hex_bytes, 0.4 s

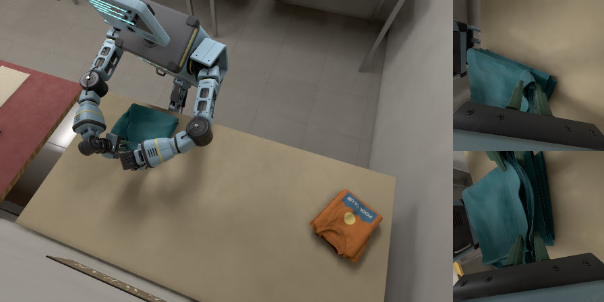R -522 1178 634, 40 81 42, -28 55 -79, 20. L -390 1177 586, 16 83 53, -28 55 -79, 21. Base. Camera 1239, -3 89 45, 100 3 0

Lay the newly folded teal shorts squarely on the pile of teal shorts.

8177FE7CE7B57F27DF9F47F87F67CF79081D80C9E4800800800
